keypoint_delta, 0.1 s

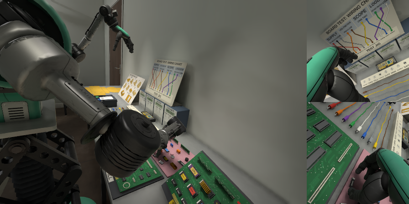R 45 452 579, 0 100 0, -57 0 82, 19, tips 15 23 124, 15 71 126, 6 43 74, -10 40 66, -21 39 59. L -190 -20 931, 0 100 0, -82 0 -57, 96, tips 15 12 123, 21 -106 124, 4 -106 125, -13 -107 122, -28 -104 102. Base. Camera 478, 3 31 95, 100 -9 0

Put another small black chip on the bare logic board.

R500510500503500496498500503t500500500i500500500m500500500r500500500l501500499 L500500500 B500500500
